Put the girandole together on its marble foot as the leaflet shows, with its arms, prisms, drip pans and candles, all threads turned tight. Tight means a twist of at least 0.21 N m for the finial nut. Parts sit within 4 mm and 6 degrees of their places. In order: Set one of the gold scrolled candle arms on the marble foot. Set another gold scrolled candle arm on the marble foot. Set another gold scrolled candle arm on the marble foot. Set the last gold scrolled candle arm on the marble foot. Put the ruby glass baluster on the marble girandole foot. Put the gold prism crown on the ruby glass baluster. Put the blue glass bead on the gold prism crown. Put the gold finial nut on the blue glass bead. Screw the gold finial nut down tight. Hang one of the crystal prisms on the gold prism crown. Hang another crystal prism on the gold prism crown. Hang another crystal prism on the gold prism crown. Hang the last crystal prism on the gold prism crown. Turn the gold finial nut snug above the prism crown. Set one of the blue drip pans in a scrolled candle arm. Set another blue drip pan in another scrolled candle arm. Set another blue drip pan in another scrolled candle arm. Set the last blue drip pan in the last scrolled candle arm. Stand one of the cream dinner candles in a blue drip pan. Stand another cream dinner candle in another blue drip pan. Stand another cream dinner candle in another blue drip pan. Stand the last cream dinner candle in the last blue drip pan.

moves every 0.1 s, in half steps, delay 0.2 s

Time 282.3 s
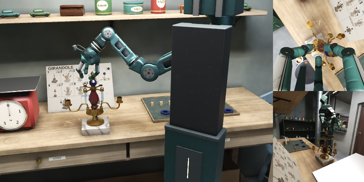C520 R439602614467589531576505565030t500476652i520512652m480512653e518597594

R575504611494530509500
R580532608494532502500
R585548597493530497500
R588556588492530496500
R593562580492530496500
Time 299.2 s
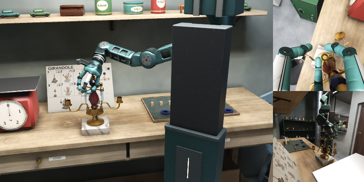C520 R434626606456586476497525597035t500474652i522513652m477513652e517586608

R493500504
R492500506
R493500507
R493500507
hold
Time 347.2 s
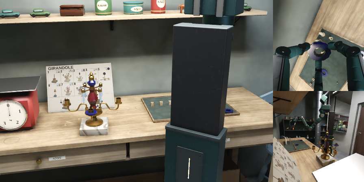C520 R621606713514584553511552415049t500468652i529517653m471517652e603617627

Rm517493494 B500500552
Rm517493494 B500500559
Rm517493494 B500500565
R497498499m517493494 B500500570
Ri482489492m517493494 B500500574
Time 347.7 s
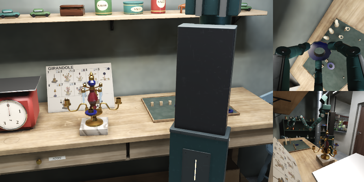C520 R590606719504584555527552419049t500468652i529517653m471517652e587618631

Rm517494494 B500500579
Rm517494494 B500500582
R500500500i482489493m517494494 B500500584
Rm517494494 B500500585
R499500498501500502500m517494494 B500500585
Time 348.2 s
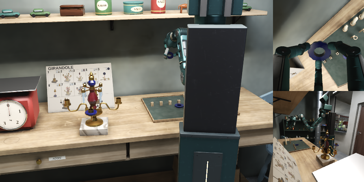C520 R543606716488584553549552430049t500468652i529517652m471517652e565617630

Rm517494494 B500500585
Rm518494494 B500500583
Rm518494494 B500500581
Rm518494494 B500500578
Rm517494494 B500500574
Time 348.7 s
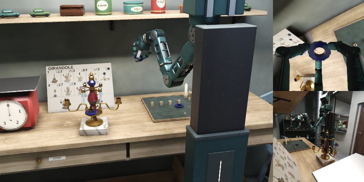C520 R500606700473583548566552446049t500468652i529517652m471517652e547618625

R503500501m517494494 B500500569
Rm517494494 B500500564
Rm518494494 B500500558
R501498502m518494494 B500500551
Rm517494494 B500500543
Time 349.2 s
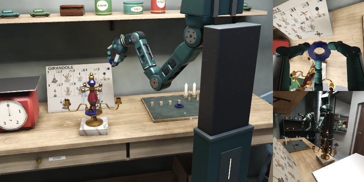C520 R464606674461583539578552465049t500468652i529517652m471517652e530618614

Rm517494494 B500500535
Rm517494494 B500500528
R503500501m517494494 B500500519
Rm517494494 B500500511
R502500503m517494494
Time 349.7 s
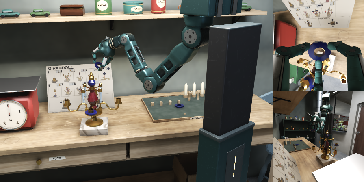C520 R448606656456583533582552478049t500468652i529517652m471517652e522618606

Rm517494494
Rm517495494
Rm517495494
Rm517495494
Rm517495494
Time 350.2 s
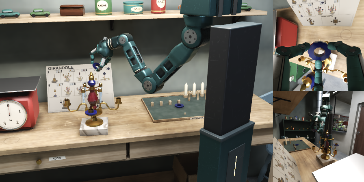C520 R446606654455583532583552479049t500468652i529517652m471517652e521618605

Rm517495494
Rm517495494
Rm517495495
Rm517495495
R500500500m517495494
R492508506496500493500m517495494
R483518511491500487500m517495494
R474528515483500478500m517495494
R468538517478500471500m517495495
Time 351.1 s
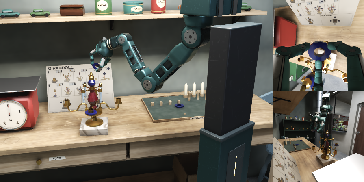C520 R445608654458585531584549478049t500468652i529517652m471517652e520617606

R470538516476500468500m517495495
R476540511475498466500m517495495
R484548506475498466500m517495494
R491560501476500468500m517495494
R496574498480500475500m517495494
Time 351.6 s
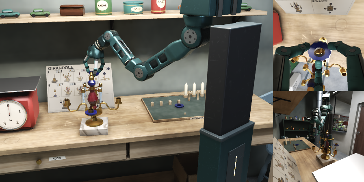C520 R439620657486599509595516471049t500468652i529517652m471517652e508601614

R499582496489500483500m517495495
R499570496494500492500m517495495
R501550497m517495495
R500526500m517495494
R502510499m517495494
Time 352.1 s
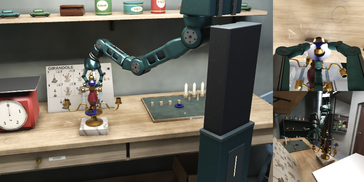C520 R438638656501600498596499470049t500468652i529517652m471517652e506597615

Rm517496494
Rm517496495
Rm517496495
R499502506490500499500t501512496m517496495
R499506510480500499500m517496495
R499506510481500501500m517496495
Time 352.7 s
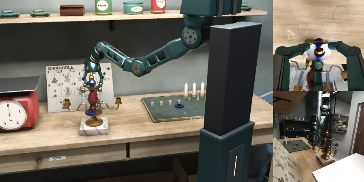C520 R439639656500600497596499471049t500468652i529517652m471517652e506597616

R501508504489500502500m517496495
R500506500m517496495
R501502497m517496495
R500500493504500499500m517496495
R500504493510500501500m517496495
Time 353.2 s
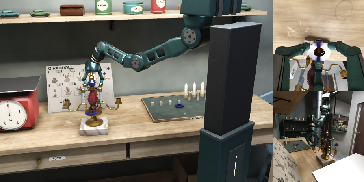C520 R438641658500599487596496471049t500468652i529517652m471517652e506593619

R499506496514500500500t501512496m517496495
R501506497516500502500t501512496m517496495
R501508497513500501500t501512496m517496495
R502510499t501512496m517496495
R500510500t501512496m517496495
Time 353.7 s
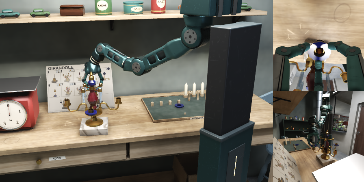C520 R438642657500600496596499471049t500468652i529517652m471517652e507598615

R500512500t501512496m517496495
R501512497t501512496m517496495
R501512497t501512496m517496495
R502512499t501512496m517496495
R500510500t501512496m517496495
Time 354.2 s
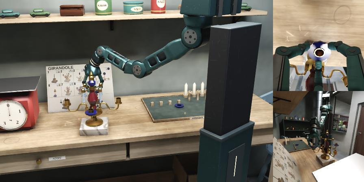C520 R438645656500600498596500470049t500468652i529517652m471517652e508601614

R500508500t501512496i482489493m517496495
Rt501512496i482489493m517497495
Rt501512496i482489493m517497495
Rt501512496i482489493m517497495
Rt501512496i482489493m517497495
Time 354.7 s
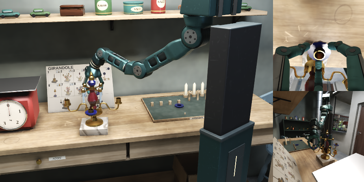C520 R438647656500600498596500470050t500468653i529517652m471517652e508601614

Rt501512496i482489493m517497495
Rt501512496i482489493m517497495
Rt501512496i482489493m517497495
Rt501512496i482489493m517497495
Rt501512496i482489493m517497495
Rt501512496i482489493m517497495
Rt501512496i482489493m517497495
Rt501512496i482489493m517497495
Rt501512496i482489493m517497495
Rt501512496i482489493m517497495
Rt501512496i482489493m517497495
Rt501512496i482489493m517497495
Rt501512496i482489493m517497495
Rt501512496i482489493m517497495
Rt501512496i482489493m517497495
Rt501512496i482489493m517497495
Rt501512496i482489493m517497495
Rt501512496i482489493m517497495
Rt501508498i488493496m511498497
Rt500502499i497498499m503500499
Rt500499500i501500500m499500500
Rt500499500i501501500m499501500
Rt500498500i501501500m499501500
Rt500498500i502501500m498501500
Rt500493500i505503500m494503500
Rt500492500i506503500m494504500
hold
Ri502501500
R500494500
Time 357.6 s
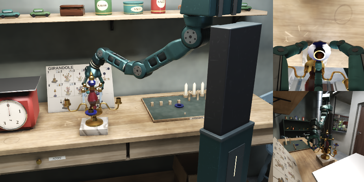C520 R438647656500600498596500470064t500460653i535520653m465520652e508601614

R500472500
R506448506t500499500i501501500m499501500
R525432522500504500500
R549436544500510500500
R576460569500516500500
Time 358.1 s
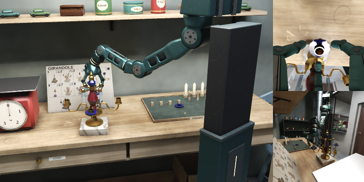C520 R439640657499600499596500470070t500457653i537522653m462522652e508599615

R598492584499520498500
R608514584501520497500
R610524578502520499500
R613530571502520499500
R616532564500522500500
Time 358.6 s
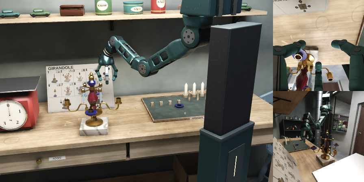C520 R459634674499600499590500457071t500457653i538522653m462522652e517602623

R618534558500522500500
R622534553502520499500
R625536546501520497500
R627536538501522497500
R626534529502522499500
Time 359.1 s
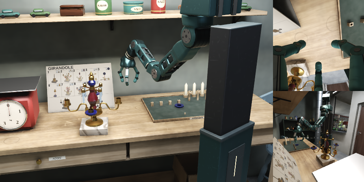C520 R490643690499600500581501441071t500457653i538522653m462522652e535611627

R628534522500522500500
R633536514500522500500
R631536505501522497500
R630538497501522497500
R630540492500522500500
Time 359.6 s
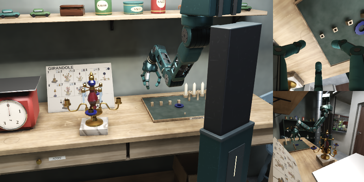C520 R525652698499600500567500426071t500457653i538522653m462522652e552618625

R627546484500522500500
R616552479499522498500
R596562478499518498500
R570566482502514499500
R537558490
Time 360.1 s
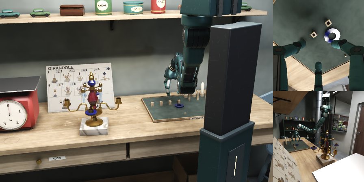C520 R561665694499600500549500413071t500457653i538522653m462522652e568627615

R512544497
R500522500
R499508498
hold
hold
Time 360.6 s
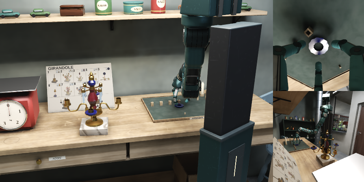C520 R568676692500600501545501411071t500457653i538522653m462522652e569629611

R500514500
R500528500497500499500
R500532500
R501524502
hold
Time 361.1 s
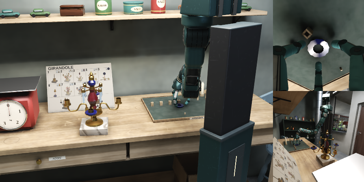C520 R568680692500600499545500411071t500457653i538522653m462522652e569629611

R500504500
R500500500
Rt500505500i496497500m504498500
hold
Rt500505500i496497500m504498500
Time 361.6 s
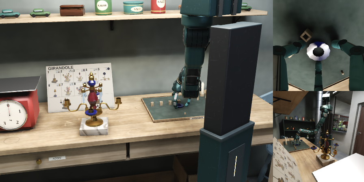C520 R568683692500600500545500411069t500458653i537522653m463522652e569628611

Rt500506500i495497500m504498500
Rt500506500i495497500m504498500
Rt500506500i495497500m504498500
Rt500506500i495497500m504498500
Rt500501500i499500500
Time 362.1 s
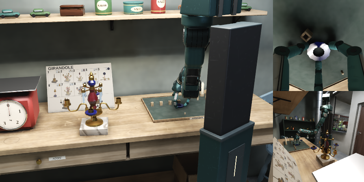C520 R568683692500600500545500411053t500467653i530517653m468518652e569628611

Rt500505498i494496498m506497499
Rt500510496i487493495m512493496
Rt500515495i482490493m517490494
hold
Rm517490494
Rt500512496
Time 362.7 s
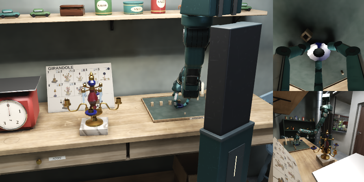C520 R568683692500600499545500411049t500469652i528516652m470518652e569628611

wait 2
R500480500
R496456498500498500500
R473434496500494500500
R447424493498488501500
R416422487498480501500
R396426481498474501500
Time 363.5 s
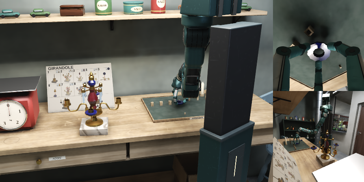C520 R565673692500600500548500412049t500469652i528516652m470518652e568628612

R387434475498472501500
R385442469499472503500
R384448460499470503500
R385450455499470503500
R389450447499470503500
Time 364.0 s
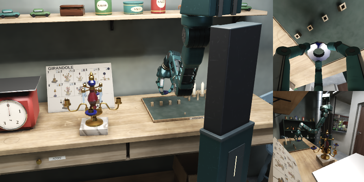C520 R537655685499600499567500426049t500469652i528516652m470518652e557626614

R391452438499470503500i483492494m517490493
R395456431498468501500i483492494
R401456425498468501500i483492494
R405458417501468502500i483492494
R410460409501468502500i483492494
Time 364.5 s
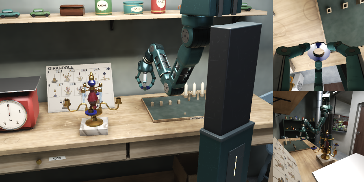C520 R508643670499600499585501448048t500469652i528516652m470517652e545625613

R418462403498466501500i483492494
R423464397498466501500i483492494
R432472392500466500500i483492494
R440482389500466500500i483492494
R451504403500470500500i483492494
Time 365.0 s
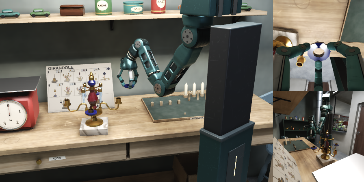C520 R487633647498600499596501473048t500469652i528516652m470517652e534624608

R465526423498478501500i483493494
R481538457498488501500i483493494
R493538486i483493494
R500526500i483493494
Ri483493494
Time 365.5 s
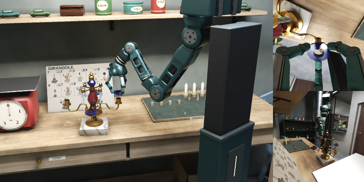C520 R475637625499600500600501496048t500469652i528516652m470517652e531627597

Ri483493494
Ri483493494
R500500500499500503500i483493494
R504504502497498514500i483493494
R508506502497498524500i483493494
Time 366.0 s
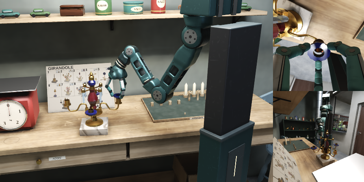C520 R475639625498600499600502496048t500469652i528516652m470517652e532628596

R508506502498500518500i483493494
R503506501i483493494
R497504499i483493494
R494504499i483493494
R494504499501500494500i483493494
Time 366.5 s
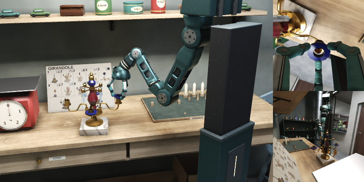C520 R476640625486599498599514496048t500469652i528516652m470517652e538631595

R496504501501500487500i483493494
R496506501500500483500i483493494
R497508499502500484500i483493494
R497508499i483494494
R499510498501500497500i483494494
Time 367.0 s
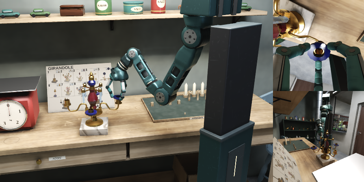C520 R475642625494600498600506496048t500469652i528516652m470517652e535629595

R502510499i483494494
R500510500i483494494
R498510501i483494494
R498512501i483494494
R500512500i483494494
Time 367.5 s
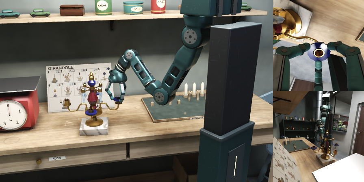C520 R475644625498600498600502496048t500469652i528516652m470517652e535629595

R500510500i482494494m518490493
R500506500i482494494
Ri482494494m517490493
Ri482494494
Ri482494494
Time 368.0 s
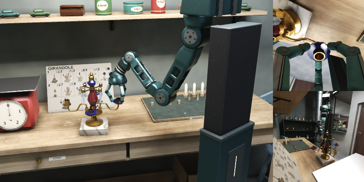C520 R475647625498600498600502496048t500469652i528516652m470517652e536630594

Rt500510497i486495496m514492495
Rt500504499i494498499m505497499
Rt500499500i501500500m499500500
Rt500499500
Rt500498500i501501500m499501500
Rt500498500i502501500m499501500
Rt500494500i504502500m496502500
Rt500491500i507504500m493504500
Rm495503500
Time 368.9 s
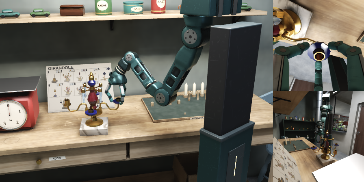C520 R475647625498600498600502496057t500465653i531518653m467519652e536630594

Rm498501500
R500498500
R500480500
R502456503t500499500i501501500
R514436524502500496500
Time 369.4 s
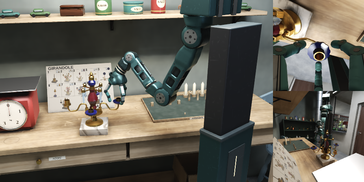C520 R475647625498600498600502496069t500457653i537521653m462522652e536630594

R529432550504502492500t500499500
R546452582506504491500
R557480606506504491500
R568500616506504491500
R574510614506506491500
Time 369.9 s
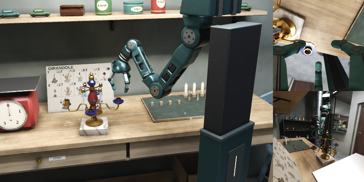C520 R482633638502600502600498495070t500456653i538522653m462522652e530624603

R580516608506506491500
R584520600507506493500
R593522594506506494500
R600524587503506493500
R607524580503506493500
